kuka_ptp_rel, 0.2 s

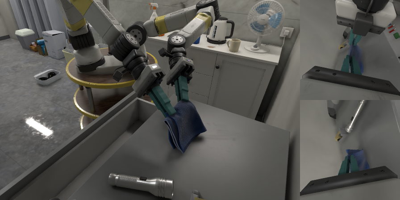R joints -6 38 22 98 43 -15 18, 783 131 291, 76 38 -53, -39 -38 -84, 8. L joints 68 60 81 125 -153 38 28, 725 196 290, 92 -20 -34, -39 -38 -84, 8. Camera 1225 -28 654, -81 18 -56, 22 98 0

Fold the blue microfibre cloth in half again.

R: PTP_REL {A1 8.43, A2 -0.63, A3 7.73, A4 7.79, A5 -9.10, A6 -5.34, A7 5.23}
R: GRIP(5.1)
L: PTP_REL {A1 -0.96, A2 2.38, A3 -0.08, A4 5.76, A5 -3.24, A6 7.19, A7 2.04}
L: GRIP(4.6)
